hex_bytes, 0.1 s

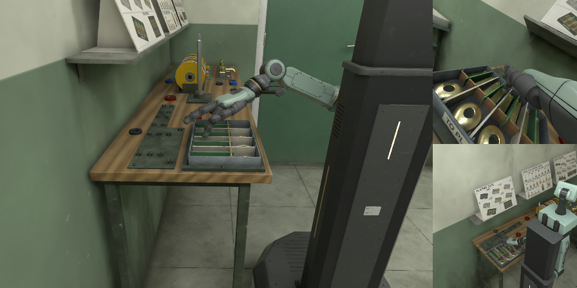R 31 373 864, -21 96 -18, -92 -26 -31, 10, tips 69 124 88, 32 122 150, 6 184 122, -23 174 117. Base. Camera 407, 1 43 90, 100 -2 0

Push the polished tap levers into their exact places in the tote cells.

8007F2846800800800EAD800800800800800800800800800800800800800800800
